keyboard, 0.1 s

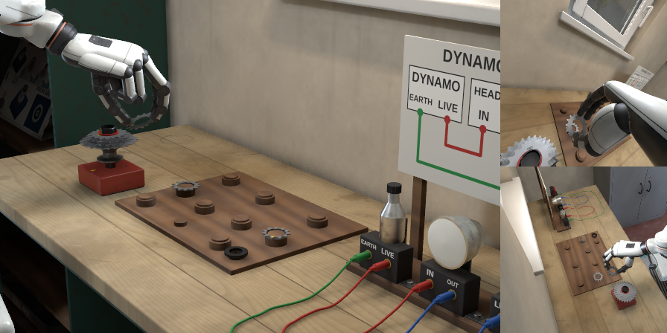R -218 406 1572, 27 95 19, 96 -25 -10, 40, tips 22 35 176, 34 95 178, 9 97 178, -14 60 80, -31 60 72. Camera 581, 0 31 95, 100 1 0

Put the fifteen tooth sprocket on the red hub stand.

> a16 f1 w16 k3 q1 j2 x15
